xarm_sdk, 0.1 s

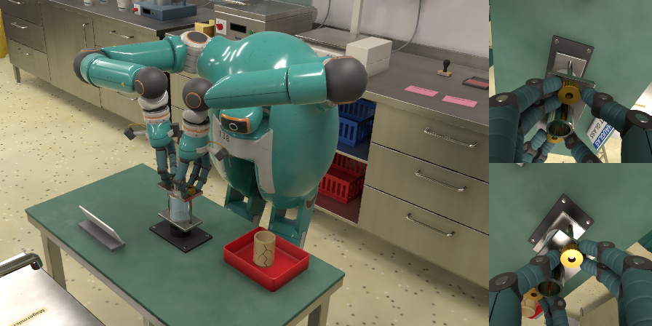R 409 -32 155, -7 10 -99, -84 -55 0, 20, tips 0 -19 146, 12 17 146, -12 18 146. L 422 46 155, 1 -12 -99, 100 5 0, 21, tips 0 20 145, 12 -18 146, -12 -17 146. Base. Camera 1246 704 763, -75 -47 -46, -54 84 3
right.set_servo_cartesian([408.7, -32.5, 154.7, 179.7, 6.8, -56.8])
right.set_gripper_position(132)
right.move_thumb(0.0, -19.0, 145.7)
right.move_index(11.5, 17.4, 146.3)
right.move_middle(-11.5, 17.8, 146.4)
left.set_servo_cartesian([421.7, 45.9, 154.6, 180.0, 7.1, 92.7])
left.set_gripper_position(139)
left.move_thumb(0.0, 20.2, 144.9)
left.move_index(11.5, -17.9, 146.4)
left.move_middle(-11.5, -17.3, 146.5)
base.move(0.0, 0.0, 0.0)

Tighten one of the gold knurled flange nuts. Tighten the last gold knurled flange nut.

right.set_servo_cartesian([408.3, -32.2, 154.8, 179.7, 6.8, -58.5])
right.set_gripper_position(48)
right.move_thumb(0.0, -7.6, 140.6)
right.move_index(11.5, 9.9, 143.3)
right.move_middle(-11.5, 10.4, 143.4)
left.set_servo_cartesian([422.5, 46.1, 154.6, 180.0, 7.1, 91.2])
left.set_gripper_position(120)
left.move_thumb(0.0, 17.2, 144.9)
left.move_index(11.5, -16.7, 146.1)
left.move_middle(-11.5, -16.8, 146.3)
base.move(0.1, -0.1, 0.0)
